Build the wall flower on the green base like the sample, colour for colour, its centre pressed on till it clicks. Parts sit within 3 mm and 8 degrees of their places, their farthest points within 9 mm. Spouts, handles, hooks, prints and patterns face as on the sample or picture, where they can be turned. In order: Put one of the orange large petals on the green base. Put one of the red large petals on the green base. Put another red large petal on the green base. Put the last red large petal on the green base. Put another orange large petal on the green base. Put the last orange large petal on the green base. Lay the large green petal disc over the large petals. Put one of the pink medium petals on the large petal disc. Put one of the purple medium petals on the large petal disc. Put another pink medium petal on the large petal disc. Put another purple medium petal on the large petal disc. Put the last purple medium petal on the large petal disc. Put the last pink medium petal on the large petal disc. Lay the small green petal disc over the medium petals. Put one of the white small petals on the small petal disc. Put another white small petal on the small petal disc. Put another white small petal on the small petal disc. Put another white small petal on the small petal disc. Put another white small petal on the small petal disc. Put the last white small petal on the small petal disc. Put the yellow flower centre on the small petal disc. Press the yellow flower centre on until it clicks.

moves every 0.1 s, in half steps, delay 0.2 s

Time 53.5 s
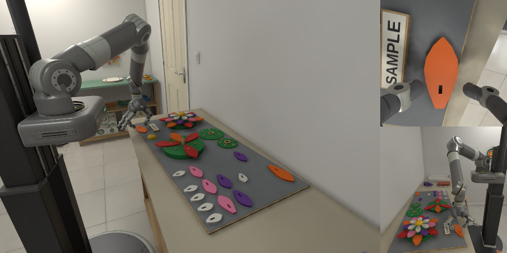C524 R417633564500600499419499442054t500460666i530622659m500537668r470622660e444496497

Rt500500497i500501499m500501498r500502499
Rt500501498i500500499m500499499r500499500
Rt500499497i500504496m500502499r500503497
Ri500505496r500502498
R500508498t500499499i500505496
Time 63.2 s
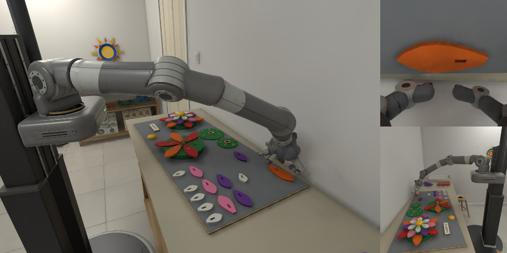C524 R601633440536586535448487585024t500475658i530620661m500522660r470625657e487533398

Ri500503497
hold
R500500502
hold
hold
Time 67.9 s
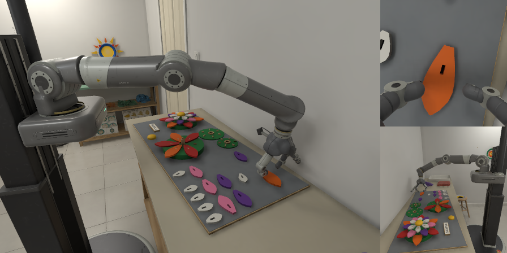C524 R578632433495597523591495541053t500461662i530625657m500537665r470625657e489529414

R496504500506514503500
R496504502504506502500
hold
hold
hold
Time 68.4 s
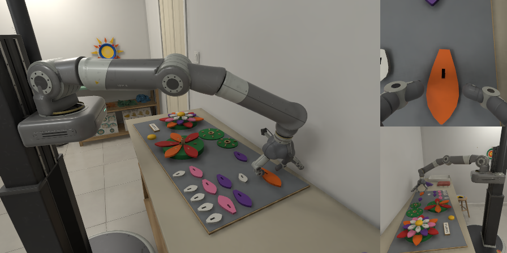C524 R578633433495596528595496532054t500460663i530625657m500537665r470625656e489530412

R500508498
R502518498
R502522498
R500518498
R498514500
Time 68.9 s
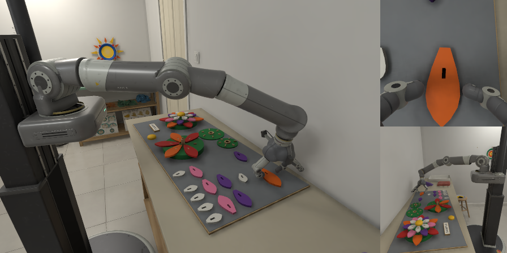C524 R578637432495596528595496532054t500460663i530625657m500537665r470625656e489534412

R500510500t500503497m500496495
Rt500505495m500495495
R502506500t500505496
Rm500497499
Rt500501500
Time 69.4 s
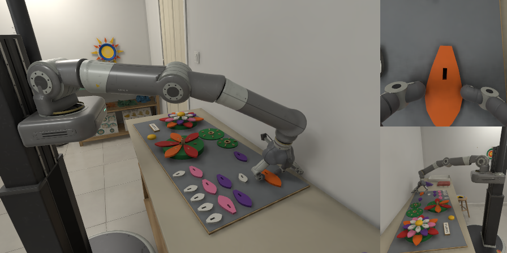C524 R578639432495596527595496532045t500465658i530625657m500533660r470625656e489536412

Rt500498504i500498502m500497499r500498502
Rt500499503i500493506m500495498r500493506
Ri500493506m500496498r500493506
Rt500502499i500492506m500495499r500492506
R500500500i500492506r500492506
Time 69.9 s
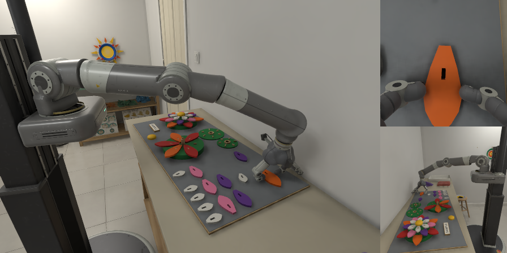C524 R578638432495596527595496532045t500463660i530620661m500532660r470620661e489536412

R500490500i500492506m500496499r500492506
R498476502i500492505r500492505
R493460507500498498500t500503498i500494504m500496499r500493504
R485448513500492500500
R470446527502484500500i500496502r500496502
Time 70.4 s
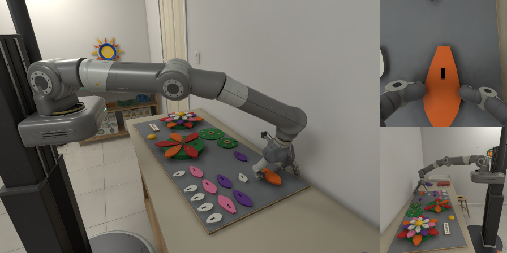C524 R577632433495596527594496533045t500464660i530608670m500531660r470607670e489530411

R454452544502478500500
R435464560500470500500
R422478573500462502500e487434507
R415492581502456502500
R411498584502454502500
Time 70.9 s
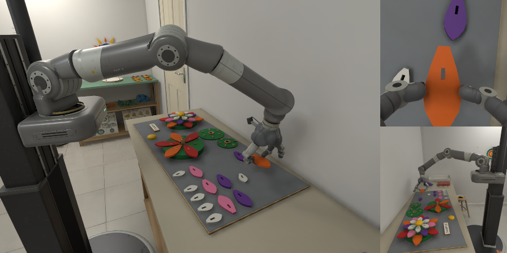C524 R560623449488596526581495558045t500464659i530604672m500532660r470604671e486508411

R409500588502454502500
R409500588502454502500
R409504586502456502500
R409508584500456502500
R409510588500454502500
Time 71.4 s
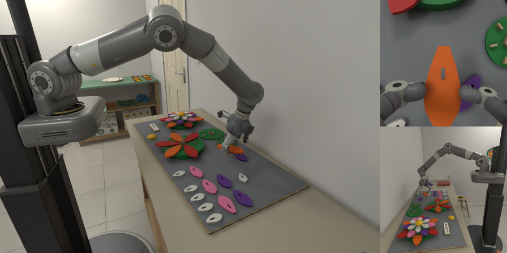C524 R537623470478595521553494585045t500464659i530604672m500532660r470604671e483497419

R411512586500456502500
R418514577502460502500
R429514566502466502500
R446514551500474502500
R461512535500480502500
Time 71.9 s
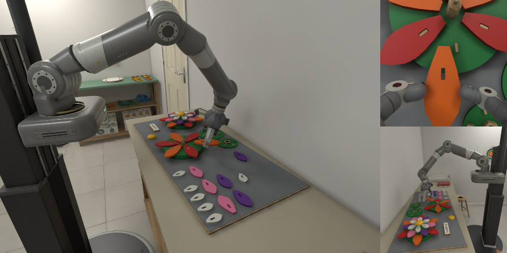C524 R512627493470595510513493599045t500464659i530604672m500532660r470604671e482495432

R478508520500490502500
R491504509500496502500
hold
hold
R500500500
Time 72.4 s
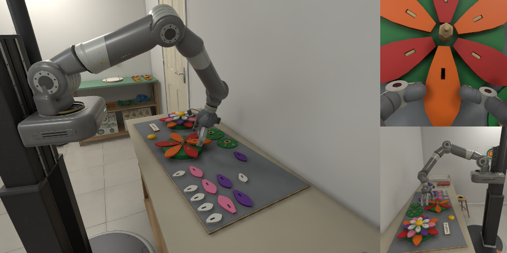C524 R508629497469595508505494600045t500464659i530604672m500532660r470604671e482496437

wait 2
R502502498
R504506498500502500500
R502508498
R500506500
R500504502
R500504502
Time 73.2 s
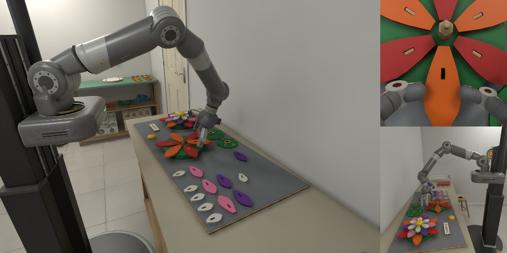C524 R508630497469595508507494600045t500464659i530604672m500532660r470604671e482497437

R498504500
R496502498
R498502498
R500504500
R502506500
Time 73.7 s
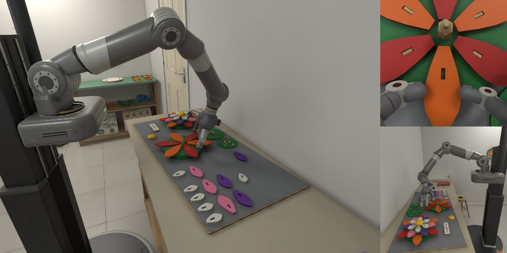C524 R508631497469595508506494600045t500464659i530604672m500532660r470604671e483498437

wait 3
Rt500501499m500498499
Rt500500501m500499500
Rt500499502m500502500
Rt500498504m500503500
hold
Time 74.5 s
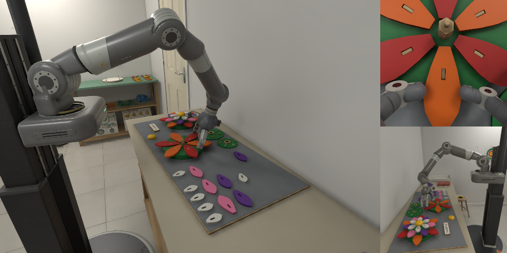C524 R508632497469595508507494600045t500464659i530604672m500532661r470604671e483499437

hold
Rt500499501
hold
R500498500t500499500
R500492500
R500488504500500498500t500500498i500503499m500502501r500503499
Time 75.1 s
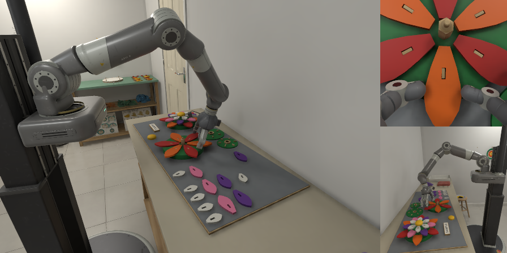C524 R508631497469595508507494600049t500463662i530604672m500535661r470604671e483498437

R503488512500498496500i500511493m500502502r500511493
R510488525499496494500t500505496i500520486m500495499r500520486
R518488543499496492500m500495499
R525488560497494488500
R533492578497490482500m500495499
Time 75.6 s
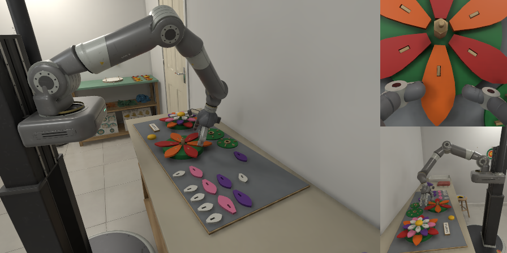C524 R510628501472596507504494600046t500464659i530619662m500533661r470619662e481497441

R538500593496488480500
R543508603496488478500t500499500
R542512599498488476500t500501500i500500499m500495499r500499501
R535516585498490478500t500504500i500501499m500499500r500500499
R530516568498492482500t500503500i500501499m500498500r500499500
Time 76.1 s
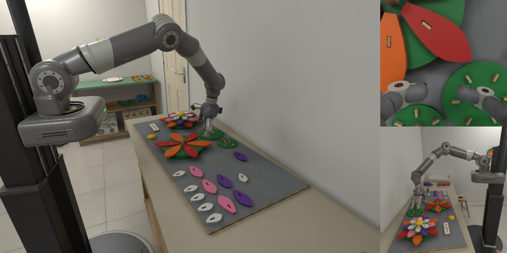C524 R520628525487599502494497600038t500466658i530623658m500528660r470625657e477505462

R522516550501494486500t500503500i500504497m500501500r500501499
R515512533501496492500t500502500i500504496r500503497
R507508515502498496500i500503497r500503497
Ri500501499r500505496
R502500500500500498500
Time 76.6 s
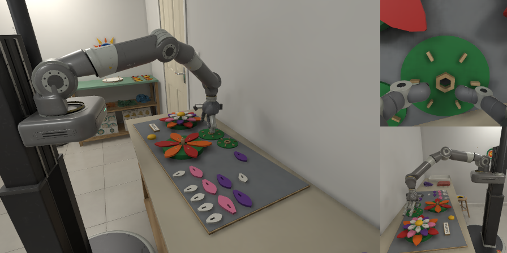C524 R527632540499600501488499599033t500470658i530624657m500526660r470620661e474513473

Rr500505496
Rr500504496
Rr500502498
R502504500
R502514500
